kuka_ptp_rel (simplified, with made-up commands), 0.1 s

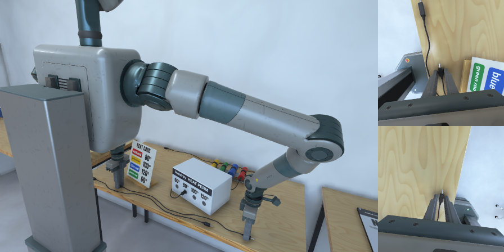R joints 54 74 -113 106 -127 40 -40, 330 -501 14, 0 0 -100, -100 -3 0, 21. L joints 53 42 -114 120 -143 68 6, 320 204 14, 0 0 -100, 100 0 0, 21. Torso joints 924. Base. Camera -420 -574 739, 84 42 -33, 46 -89 5

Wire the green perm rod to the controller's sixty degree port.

R: PTP_REL {A1 0.04, A2 -0.01, A3 -0.01, A4 -0.11, A5 0.21, A6 -0.04, A7 -0.21}
R: GRIP(18.2)
L: GRIP(18.2)
